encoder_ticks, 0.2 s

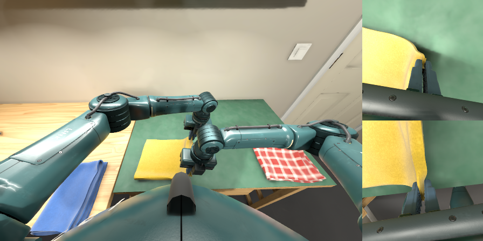R joints 67 32 -91 125 66 -80 93, 305 -36 848, 0 19 -98, 0 -98 -19, 9. L joints 79 -5 -97 65 79 -91 -109, 467 -50 846, 0 20 -98, 0 -98 -20, 4. Torso joints 386. Base. Head 0 45. Camera 111 0 1316, 71 0 -71, 0 -100 0
2814,2410,1018,3471,2802,1137,3108,9,2952,1989,947,2783,2948,1010,812,4,386,0,0,2048,2049,2561

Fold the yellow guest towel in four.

2837,2367,1034,3461,2836,1098,3133,5,2969,2034,966,2842,2957,1000,820,0,386,0,0,2048,2049,2560
